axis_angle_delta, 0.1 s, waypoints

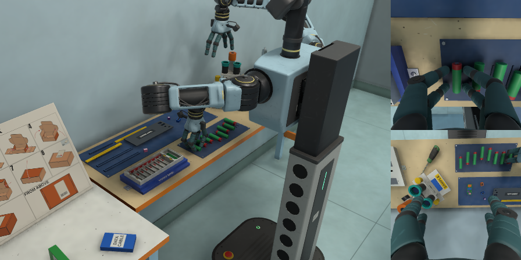R 456 -131 317, 0 0 -100, 0 100 0, 112, tips 19 -66 131, 19 66 131, -19 66 131, -19 -66 131. L 326 168 17, 0 0 -100, 0 -100 0, 22, tips 19 20 131, 19 -19 131, -19 -20 131, -19 19 131. Base. Camera -564 1216 901, 56 -66 -51, -75 -66 3

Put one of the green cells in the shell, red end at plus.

right position: 0.0 0.0 0.0; rotation: 0.41 -0.91 -0.06 0.1
left position: 0.0 0.0 0.0; rotation: -0.86 -0.51 -0.02 0.1; gripper: 2.3; thumb: 0.0 0.1 0.0; index: 0.0 0.0 0.0; middle: 0.0 -0.1 0.0; ring: 0.0 0.0 0.0
base: 0.0 0.0 0.0
